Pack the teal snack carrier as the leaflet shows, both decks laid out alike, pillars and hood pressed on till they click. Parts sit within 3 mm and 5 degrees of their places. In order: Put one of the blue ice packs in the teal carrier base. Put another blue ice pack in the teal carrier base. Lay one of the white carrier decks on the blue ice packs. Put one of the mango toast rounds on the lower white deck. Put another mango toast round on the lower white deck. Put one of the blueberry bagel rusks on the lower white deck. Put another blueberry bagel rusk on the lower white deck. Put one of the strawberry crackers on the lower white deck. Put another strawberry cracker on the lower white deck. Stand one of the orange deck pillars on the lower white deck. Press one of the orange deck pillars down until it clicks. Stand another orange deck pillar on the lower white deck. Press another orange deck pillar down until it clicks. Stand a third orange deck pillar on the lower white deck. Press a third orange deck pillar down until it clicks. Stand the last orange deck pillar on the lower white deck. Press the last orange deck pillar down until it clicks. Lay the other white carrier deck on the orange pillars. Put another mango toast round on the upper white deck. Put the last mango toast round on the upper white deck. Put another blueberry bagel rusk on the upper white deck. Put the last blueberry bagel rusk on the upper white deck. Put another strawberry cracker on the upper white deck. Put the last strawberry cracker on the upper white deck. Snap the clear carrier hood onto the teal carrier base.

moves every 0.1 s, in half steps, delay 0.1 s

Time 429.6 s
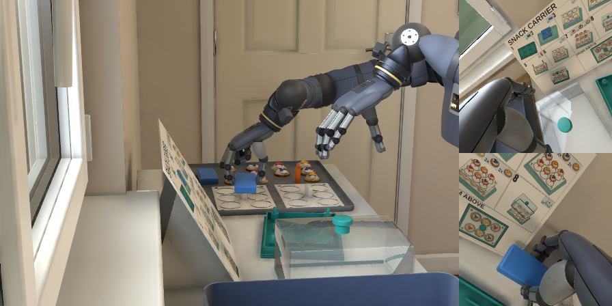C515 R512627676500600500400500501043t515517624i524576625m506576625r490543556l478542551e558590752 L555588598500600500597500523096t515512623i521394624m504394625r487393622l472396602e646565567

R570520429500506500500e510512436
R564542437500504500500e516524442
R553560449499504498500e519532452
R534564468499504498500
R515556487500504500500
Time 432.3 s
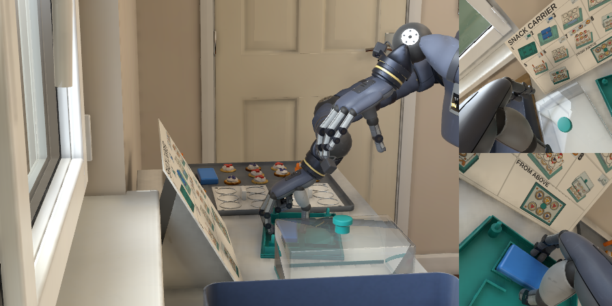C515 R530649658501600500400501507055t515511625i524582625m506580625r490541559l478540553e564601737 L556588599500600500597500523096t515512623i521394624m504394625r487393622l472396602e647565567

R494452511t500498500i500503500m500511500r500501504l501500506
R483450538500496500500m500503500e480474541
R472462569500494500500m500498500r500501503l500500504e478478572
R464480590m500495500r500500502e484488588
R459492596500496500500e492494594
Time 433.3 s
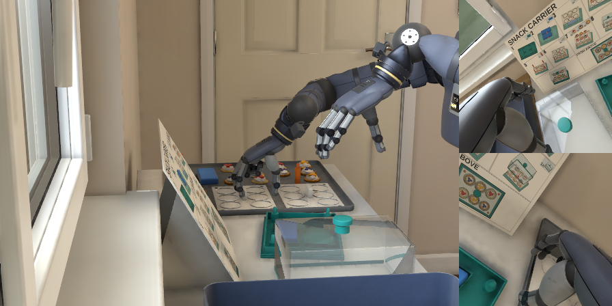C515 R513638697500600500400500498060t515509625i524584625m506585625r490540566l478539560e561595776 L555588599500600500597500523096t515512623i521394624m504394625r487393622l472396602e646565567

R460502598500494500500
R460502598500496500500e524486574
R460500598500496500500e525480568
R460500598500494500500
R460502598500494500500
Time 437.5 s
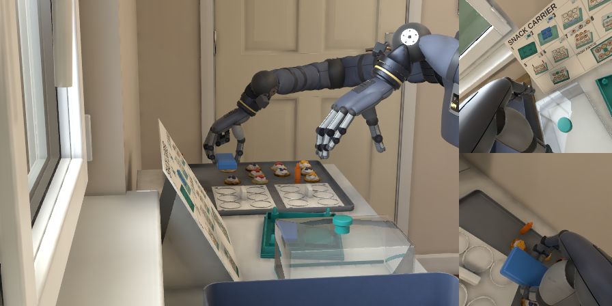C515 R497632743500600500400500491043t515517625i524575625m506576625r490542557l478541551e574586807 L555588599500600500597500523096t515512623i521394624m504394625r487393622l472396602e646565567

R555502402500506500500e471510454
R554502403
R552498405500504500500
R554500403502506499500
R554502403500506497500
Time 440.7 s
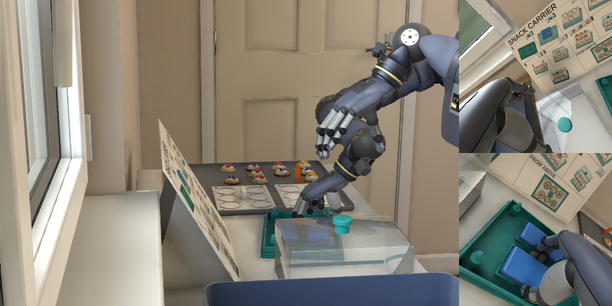C515 R548649655500600501400500508044t515517625i524575625m506576625r490542556l478541551e565599733 L555588598500600500597500523096t515512623i521394624m504394625r487393622l472396602e646565567

R500498500t500498500i499502500m500502500
Rt500498500i499504500m500504500
Rt500497500i500504500m500504500
Rt500496500i500505500m500506500r500500503l500500503
R500490500t500508500i500492500m500493500r500498510l501498509
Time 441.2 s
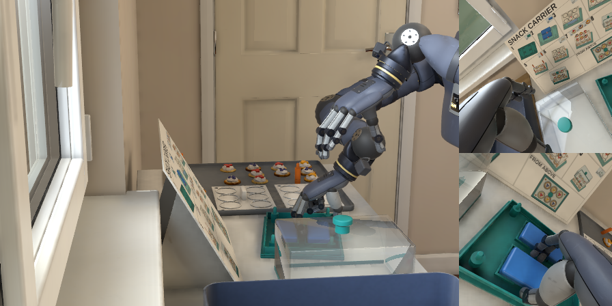C515 R548648655501600501400501508052t515512625i524580625m506579625r490542556l478541551e565599733 L555588598500600500597500523096t515512623i521394624m504394625r487393622l472396602e646565567

R500468500t500513500i500488500m500488500
R495446510i500488500
R484436530500496500500t501509499i500496500m500496499r500500501l500500501
R469440553500494500500t501509498i500495499m500496499r500500498l500500498e475468556
R459460575500494500500t500502500i500498500m500498500r500500501l500499500e476474579
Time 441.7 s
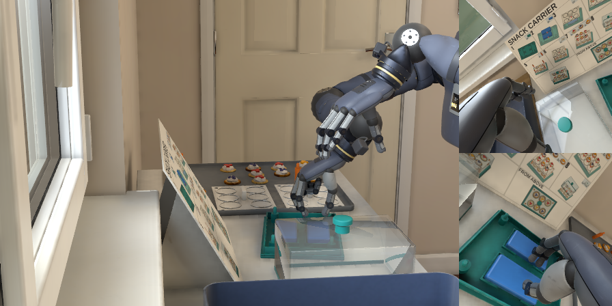C515 R545637659501600500400501506028t516526624i524569625m506569625r490540566l479539560e562595736 L555588598500600500597500523096t515512623i521394624m504394625r487393622l472396602e646565567

R452482589500494500500t500511497i499493498m500493498r500500499l500500499e482484595
R448494593500494500500t499497501i500500501m500500501r500500501l500500501e490492601
R446500594500494500500t499497501m500501501e498496599
R448502593500494500500i501503501e504492597
R449504594500494500500e510490594
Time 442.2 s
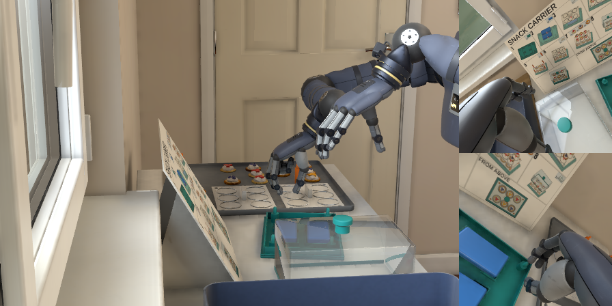C515 R530633685500600500400500500023t515528624i524566626m506566625r490540566l478539559e558590766 L555588599500600500597500523096t515512623i521394624m504394625r487393622l472396602e647565567

R449502594500494500500e516490592
R449502594500494500500e520490588
R448502593500492500500e525490584
R448504593500492500500e528490576
R448510593500494500500e532492570
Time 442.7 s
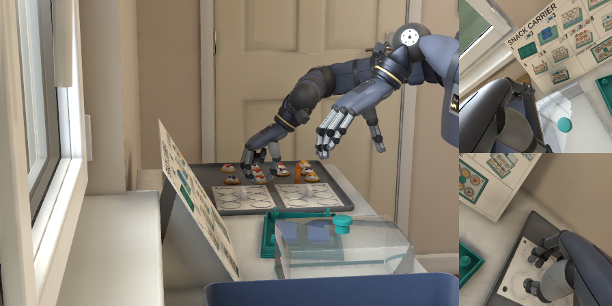C515 R515634711500600500400500493024t515527624i524567626m506566625r490540566l478539559e564588790 L555588599500600500597500523096t515512623i521394624m504394625r487393622l472396602e646565567

R454518585500496500500e530496559
R467526563500496500500e524500543
R480526538501496502500
R492514515
hold
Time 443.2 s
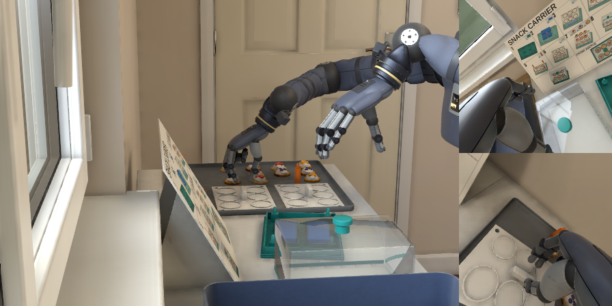C515 R507639725500600501401500489024t515527624i524567626m506566625r490540566l478539559e569587800 L555588599500600500597500523096t515512623i521394624m504394625r487393622l472396602e646565567

R500500500
R500500500
R500508500
R502526499497500500500
R502538499
R500534500
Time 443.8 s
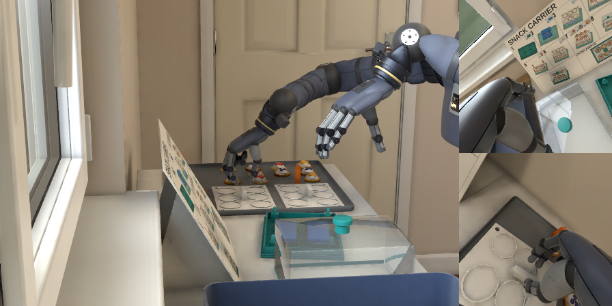C515 R507642725500600500401500489024t515527624i524567626m506566625r490540566l478539559e569589800 L555588599500600500597500523096t515512623i521394624m504394625r487393622l472396602e646565567

R500526500t500506500i500494500m500495500
R500520500
R500512500t500506500i500494500m500495500
Rt500505500i500495500m500495500
Rt501508498i499495499m500496499
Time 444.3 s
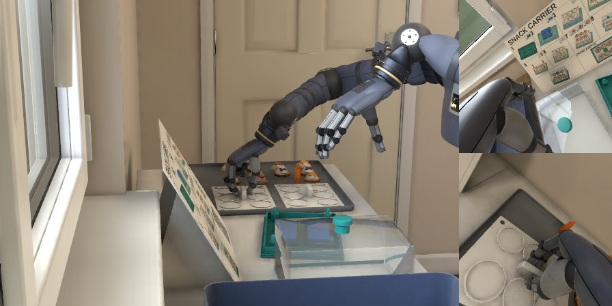C515 R507649725500600499401500489013t515533624i524561626m506561625r490540566l478539559e570592799 L555588599500600500597500523096t515512623i521394624m504394625r487393622l472396602e646565567

R500500500t502519493i498490497m499491496r500500497l501500498
Rt503523490i498488495m499489494
Rt502519492i498490496m499491495r500500497l501501497
Rt502518493i498489496m500490496r500500497l501500497
R500490500t502519493l501500498
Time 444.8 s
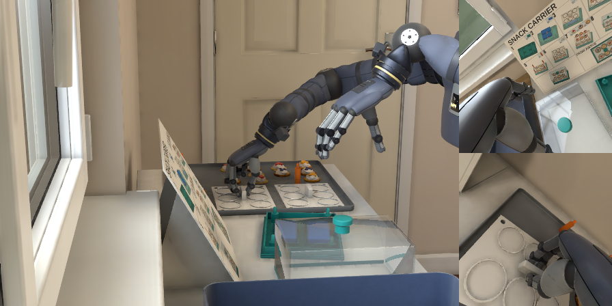C515 R507649725500600499401500490007t515537624i524558625m506558625r490540563l479540557e570592799 L555588599500600500597500523096t515512623i521394624m504394625r487393622l472396602e646565567

R500472500r500500497l500500498
R502450496500502500500t502518493i498490496m499491496r500500497l500500498
R508430485500504500500t502516494i498492497m499492496l500500498
R517426464500504500500t502515495m499493497r500501497l500501498e479470479
R527440440500506500500l500501498
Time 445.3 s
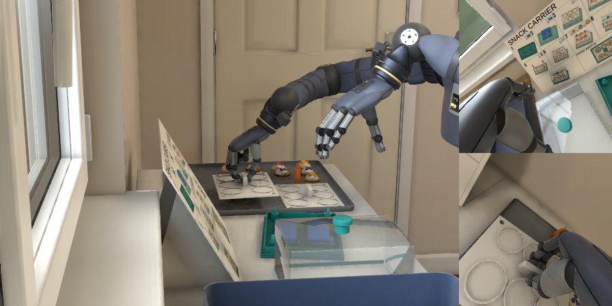C515 R509635721500600499400500492007t515536624i523558625m506558625r490540558l479540553e568587798 L555588599500600500597500523096t515512623i521394624m504394625r487393622l472396602e646565567

R536460419502506499500t502514495i499493497
R541480409502506499500r500501499l500501499
R542492405500506500500i499493498
R544500404500506500500t502515495i499492498r499502499l500501499e472504413
R545502405500506500500t502516494i498491497m500492496e477500412
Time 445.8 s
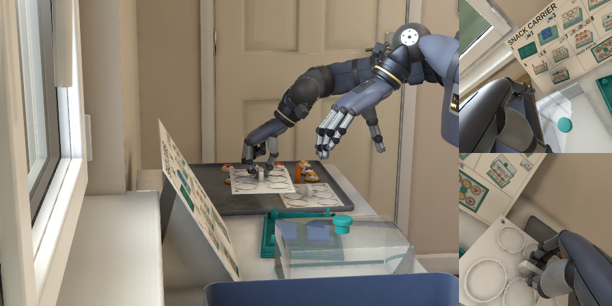C515 R519630700500600500400500497007t515536624i524558625m506558625r490542556l478541551e561588783 L555588599500600500597500523096t515512623i521394624m504394625r487393622l472396602e646565567

R544502407500506500500t501515495
R542502405500506500500t501514495i498492497m499493497
R542502405500506500500
R544504407500506500500
R544510407500506500500i499493498e507502401
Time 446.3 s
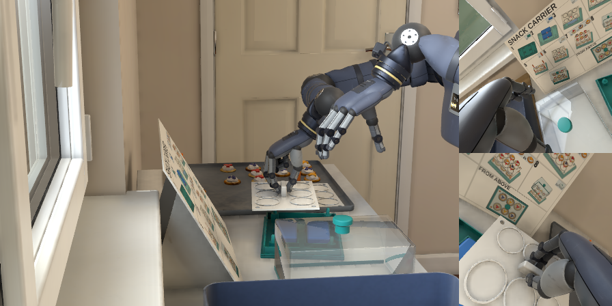C515 R531631674500600500400500503007t514536624i523558625m506558625r490543556l478542551e558589757 L555588599500600500597500523096t515512623i521394624m504394625r487393622l472396602e646565567

R539516416500506500500
R529522438500506500500t502514496
R517524464t501513496
R507514486
Rt501511496i499494497m500495497
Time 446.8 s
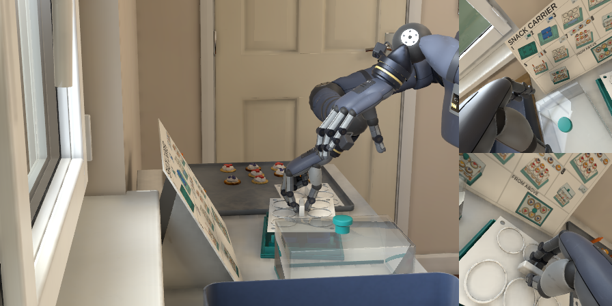C515 R539636657500600500400500508007t514536624i524558626m506558625r490543556l478542551e561592737 L555588598500600500597500523096t515512623i521394624m504394625r487393622l472396602e646565567

Rt501510497i499494498m500495498
Rt501509497i499495498
R500500500500500503500t501513496i499493498m500494498
R502504499500502506500m500494497
R502506499500502506500t501512496
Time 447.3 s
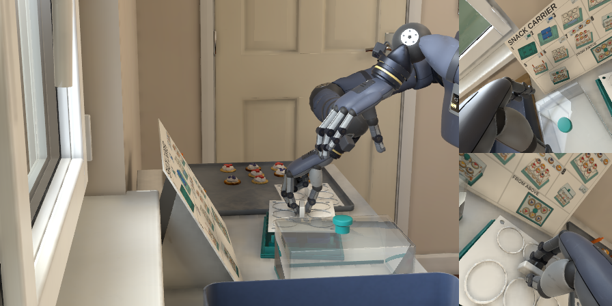C515 R539636657499600500400499508007t514536624i524558625m506559625r490543556l478542551e561592736 L555588598500600500597500523096t515512623i521394624m504394625r487393622l472396602e646565567

R500504500t501511496i499494497
R501506502t501510497i499495498m500495498
R501510502t501511497
R500512500t502514495i499493498m500493497
R500512500
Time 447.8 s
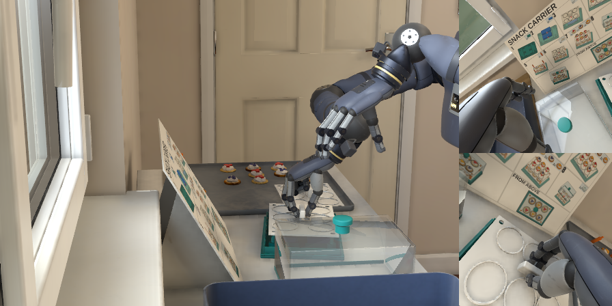C515 R539639657497600500400497509007t514536624i524558625m506559625r490543556l478542551e562594736 L555588599500600500597500523096t515512623i521394624m504394625r487393622l472396602e646565567

R500512500
R500516500t501512496
R500516500m499494497
hold
Ri498494497
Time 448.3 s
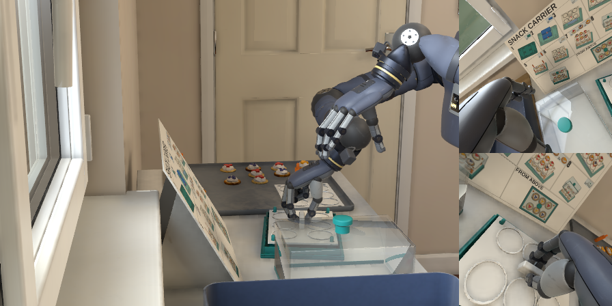C515 R539643657497600500400497509007t515536624i524558625m506558625r490543556l478542551e562596736 L555588598500600500597500523096t515512623i521394624m504394625r487393622l472396602e646565567

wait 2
R501498502t501508498i499496499m500496498
Rt500501500i500499500m500499500
Rt500499500i500501500m500501500
R500498500t500498500i500502500m500502500
Rt500497500i500503500m500504500
Rt500494500i500506500m500506500r500499501l500499501
Rt501494500r500499502
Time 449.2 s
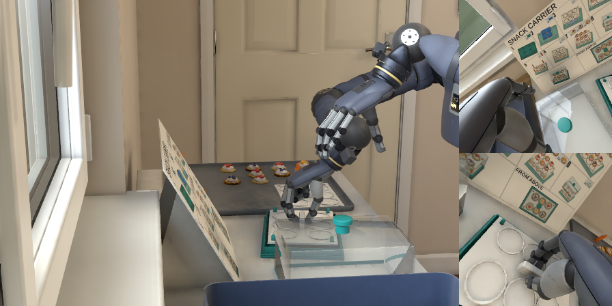C515 R539643657497600500400497508014t514533624i524561625m506562625r490543556l478542551e562596736 L555588598500600500597500523096t515512623i521394624m504394625r487393622l472396602e646565567

R500496500r500498506l501498505
R500482500r500499504l501499504
R500468500i500501500l501498504
R500464500r500498503l501499503e493478501
R501470502r500498503e493478501
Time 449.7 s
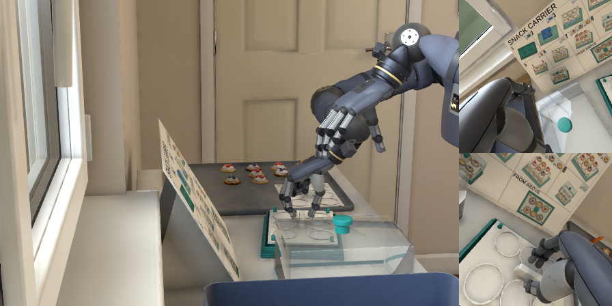C515 R539638657497600500400497508023t515527624i524566625m506566625r490541561l479539556e562594736 L555588599500600500597500523096t515512623i521394624m504394625r487393622l472396602e646565567

R501482502r500499503
Rl500500502
Rr500501502
hold
R500500500l500501501
Rt500496501i500506502m500497498
Rt500484503i498519503m499485486
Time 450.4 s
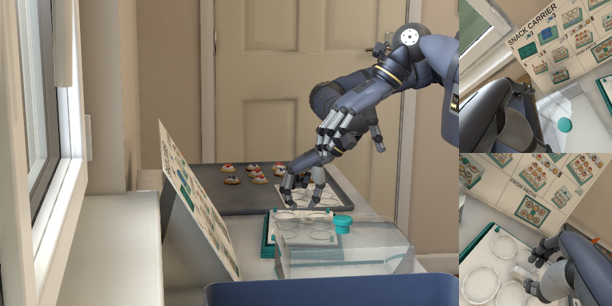C515 R539635657497600500400497509024t515527624i524566625m506566625r490540566l478539559e561591736 L555588598500600500597500523096t515512623i521394624m504394625r487393622l472396602e646565567

Rt500471501i495530501m499477467
Rt500467498i495531497m500482457
Rt500476496i494520495
hold
Rm501500495
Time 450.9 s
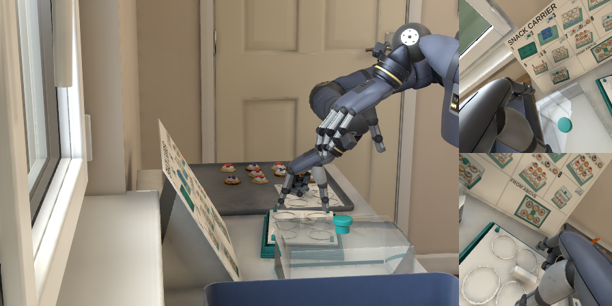C515 R539635657497600500400497508064t515493624i518601625m506542581r490540566l478539560e561591736 L555588599500600500597500523096t515512623i521394624m504394625r487393622l472396602e646565567

Ri499503499m500501496
hold
R497496505t500509501i499495501
R483482523t500516501i499488501
R467472544500502500500t500515498i500488501
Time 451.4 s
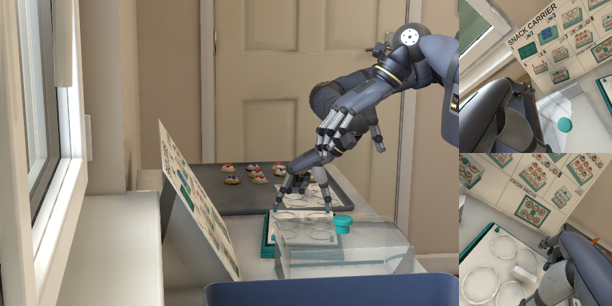C515 R538634658497600500400497508064t515493624i515601625m506543575r490540566l478539560e560590738 L555588598500600500597500523096t515512623i521394624m504394625r487393622l472396602e646565567

R451476566499504498500t500512492i500489494
R440486581499506498500t500507491i500489487
R435494587500506500500t500503495i500495492e491492582
R437500589500504500500t500503494i500497493e494488579
R435500587500504500500t501509496i501494500m500500498r500500499l501500499
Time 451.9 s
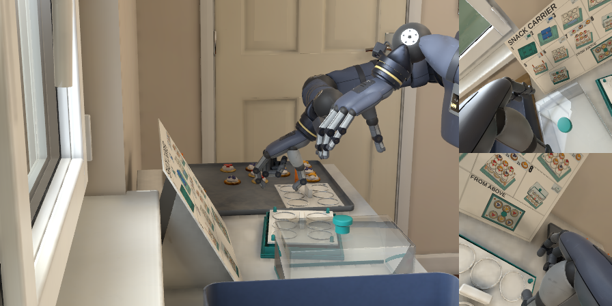C515 R525630675497600499401498512038t515509616i515583615m506543575r490540566l478539560e557589753 L555588599500600500597500523096t515512623i521394624m504394625r487393622l472396602e646565567

R435500587502506499500t500503497i500499499m501500500r500500501l501500500
R435500587t500500498i500501498
R435500587500504500500m500500501r500500501
R435500590499506498500e508486559
R434500589499506498500
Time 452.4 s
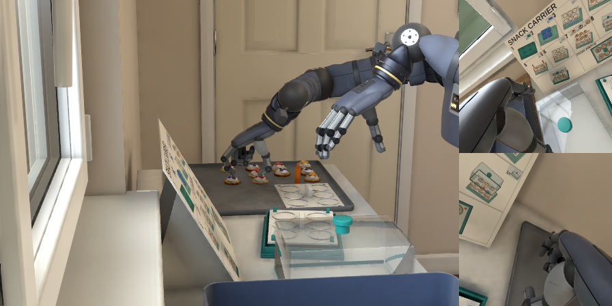C515 R505630701499600500401499517034t515513611i515582612m506543574r490540566l479539560e559586775 L555588599500600500597500523096t515512623i521394624m504394625r487393622l472396602e647565567

R435498587500504500500
R437500586500504500500
R435504587500506500500
R435510587
R442526582500504500500e507500520
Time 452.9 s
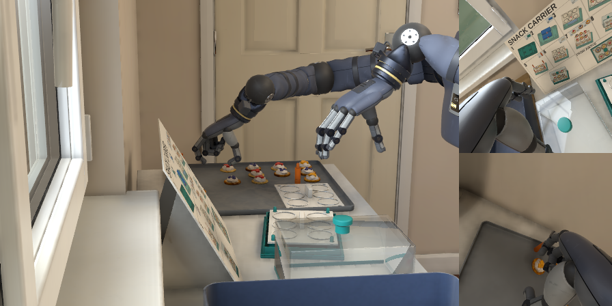C515 R489630723500600500402500521035t515513611i515582612m506543574r490540566l479539560e561585784 L555588599500600500597500523096t515512623i521394624m504394625r487393622l472396602e646565567

R448544571500506500500
R465554546
R484552522501502502500
R497530505501502502500
hold
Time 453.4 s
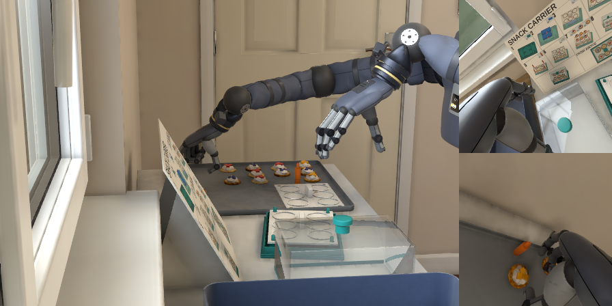C515 R477641739500600500403500524035t515513611i515582612m506543574r490540566l479539560e562588786 L555588599500600500597500523096t515512623i521394624m504394625r487393622l472396602e646565567

hold
R500500500
R500506500
R499528498
R499548498
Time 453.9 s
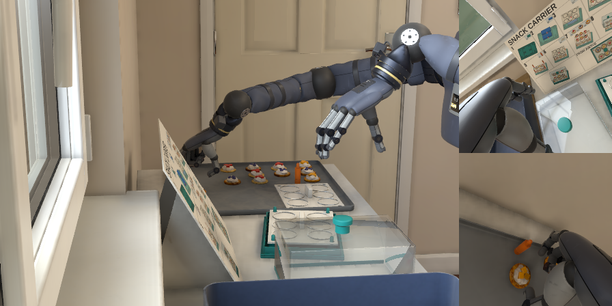C515 R477643738500600500403500525035t515513611i515582612m506543574r490540566l479539560e562590785 L555588599500600500597500523096t515512623i521394624m504394625r487393622l472396602e646565567

R500548500
R500536500
R502528499
R500520500t501505496i501495496
R501516502
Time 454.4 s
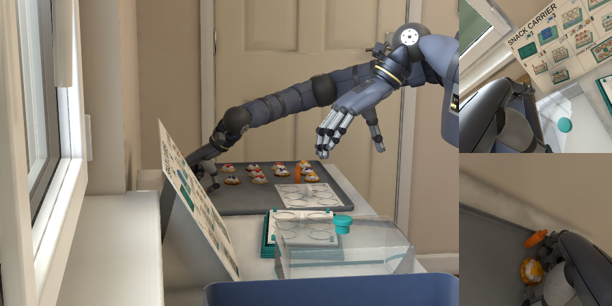C515 R477654738500600500403500525035t515513611i515582612m506543574r490540566l479539560e563594783 L555588599500600500597500523096t515512623i521394624m504394625r487393622l472396602e646565567

R501512502i501495497
R500508500t500504499i500496499
Rt500501499i500495499
Ri500495500
Ri501495500
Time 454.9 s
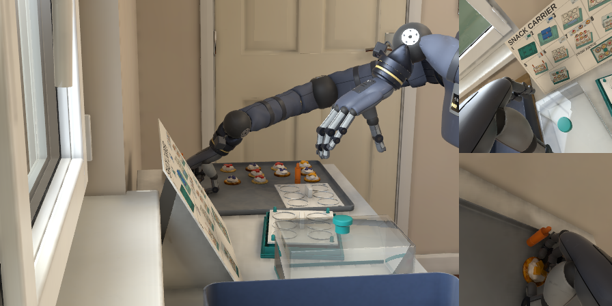C515 R477655738499600500403500525026t516518607i516574608m506543574r490540566l479539560e563595783 L556588599500600500597500523096t515512623i521394624m504394625r487393622l472396602e646565567

Ri500499500
R501498502t500503499i500498499m500500499r500500498l500500499
R501490502t500505500i500497499m500500497r500500497l500500497e498490504
R500470500r500500497e495480507
R502448499500498500500i501495498m500500497r500500497l501500497
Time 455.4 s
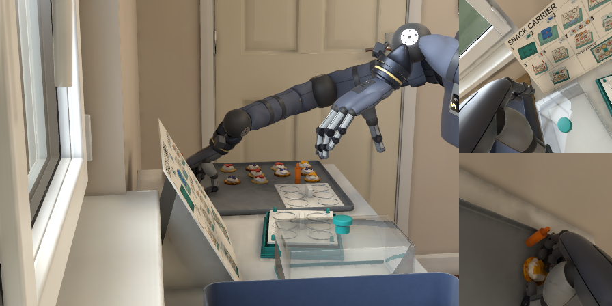C515 R477653738500600500403500525024t516519607i517573608m506543571r490540564l479539557e563593784 L555588599500600500597500523096t515512623i521394624m504394625r487393622l472396602e646565567

R503428497500488500500t500504499i501495499m500500497r500500497
R503414492499478498500m500500497r500500497l500500498
R513408478500470500500m500500497r500500497l500500498
R524412461500468500500
R538432440500468500500m500500497r500501498l500501498e498472507
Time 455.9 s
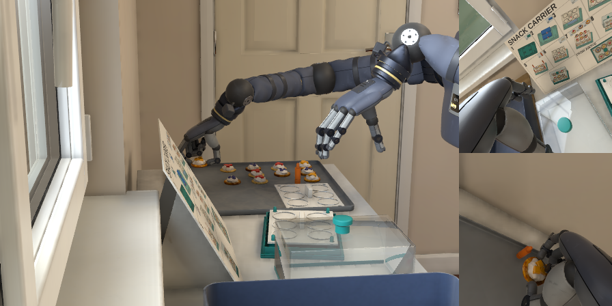C515 R479633735499600500400499507023t516520607i517572608m506543567r490540560l479539554e563586789 L555588599500600500597500523096t515512623i521394624m504394625r487393622l472396602e646565567

R548454424500466500500e495480497
R553478415502466499500e494490490
R555494410500468497500m500501499r500501499l500501499e493500482
R556500409499468498500e492504478
R558502411499466498500
